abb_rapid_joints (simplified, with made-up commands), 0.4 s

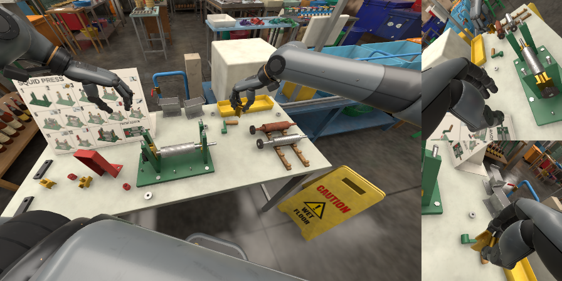R joints 90 52 -76 97 106 -52 -11, 596 18 967, 1 -1 -100, 31 95 0, 18, tips 17 31 123, 25 65 124, 6 66 124, -14 61 121. L joints -40 86 63 121 122 -79 -29, 402 390 1040, 0 0 -100, -64 77 0, 32, tips 16 -22 123, 26 -71 125, 6 -71 125, -15 -71 121. Torso joints 559. Base. Head 14 50. Camera 125 19 1309, 62 16 -77, 25 -97 0
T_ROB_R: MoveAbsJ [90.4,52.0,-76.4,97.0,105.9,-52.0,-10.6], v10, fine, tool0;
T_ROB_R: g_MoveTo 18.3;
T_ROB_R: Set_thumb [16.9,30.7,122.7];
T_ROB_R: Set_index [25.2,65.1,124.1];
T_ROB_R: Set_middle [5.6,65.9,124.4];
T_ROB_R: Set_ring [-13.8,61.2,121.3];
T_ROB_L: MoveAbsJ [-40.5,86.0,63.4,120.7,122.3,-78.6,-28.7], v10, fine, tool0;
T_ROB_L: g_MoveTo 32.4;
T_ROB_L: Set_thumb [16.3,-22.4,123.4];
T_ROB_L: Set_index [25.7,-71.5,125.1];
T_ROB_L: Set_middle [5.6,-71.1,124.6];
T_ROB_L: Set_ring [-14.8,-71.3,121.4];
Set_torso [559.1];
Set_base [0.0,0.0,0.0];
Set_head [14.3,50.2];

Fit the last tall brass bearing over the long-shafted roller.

T_ROB_R: MoveAbsJ [93.4,49.2,-69.8,99.6,115.3,-60.3,-21.8], v300, fine, tool0;
T_ROB_R: g_MoveTo 3.4;
T_ROB_R: Set_thumb [19.9,49.8,116.6];
T_ROB_R: Set_index [24.2,53.4,120.3];
T_ROB_R: Set_middle [5.6,58.3,121.6];
T_ROB_R: Set_ring [-14.1,61.5,121.3];
T_ROB_L: MoveAbsJ [-40.5,86.0,63.5,120.8,122.3,-78.7,-28.7], v10, fine, tool0;
T_ROB_L: g_MoveTo 32.7;
T_ROB_L: Set_thumb [16.3,-22.5,123.4];
T_ROB_L: Set_index [26.1,-72.1,125.1];
T_ROB_L: Set_middle [5.6,-71.2,124.6];
T_ROB_L: Set_ring [-14.8,-71.4,121.4];
